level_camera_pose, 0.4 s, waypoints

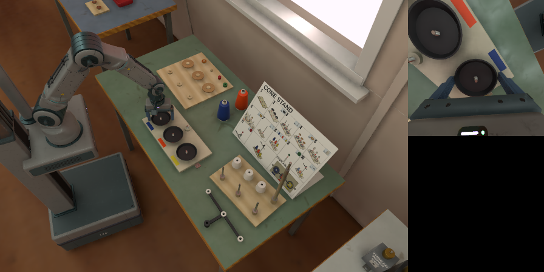R -213 1200 956, 0 100 0, -100 0 -3, 103. Base. Camera 1236, 0 82 58, 100 0 0
R447800489500600500400500497103 B500500500

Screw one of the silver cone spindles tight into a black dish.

R447796490500600500400500496103
